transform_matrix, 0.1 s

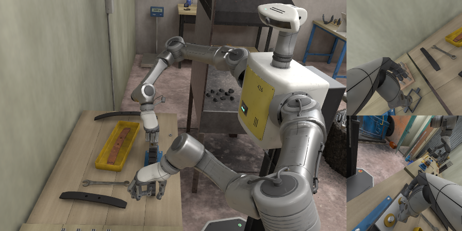R 471 -203 148, 0 0 -100, -7 100 0, 11, tips 16 31 122, 18 70 123, 7 47 80, -11 44 71. L 541 194 233, 0 0 -100, -98 18 0, 50, tips 13 -17 134, 26 -84 135, 7 -84 135, -11 -44 72. Base. Camera 624 850 939, -19 -83 -52, -98 19 5
right matrix: -0.997 -0.073 -0.002 0.471 -0.073 0.997 -0.001 -0.203 0.002 -0.001 -1.000 0.148; gripper: 0.011; thumb: 0.016 0.031 0.122; index: 0.018 0.070 0.123; middle: 0.007 0.047 0.080; ring: -0.011 0.044 0.071
left matrix: -0.179 -0.984 0.000 0.541 -0.984 0.179 0.001 0.194 -0.001 0.000 -1.000 0.233; gripper: 0.050; thumb: 0.013 -0.017 0.134; index: 0.026 -0.084 0.135; middle: 0.007 -0.084 0.135; ring: -0.011 -0.044 0.072
base: 0.000 0.000 0.000

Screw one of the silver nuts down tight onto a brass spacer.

right matrix: -0.835 -0.551 -0.002 0.471 -0.551 0.835 -0.002 -0.201 0.003 0.000 -1.000 0.148; thumb: 0.017 0.032 0.122; index: 0.019 0.070 0.123; middle: 0.007 0.047 0.079; ring: -0.011 0.044 0.070
left matrix: -0.178 -0.984 0.000 0.542 -0.984 0.178 0.001 0.194 -0.001 0.001 -1.000 0.233; middle: 0.007 -0.085 0.135
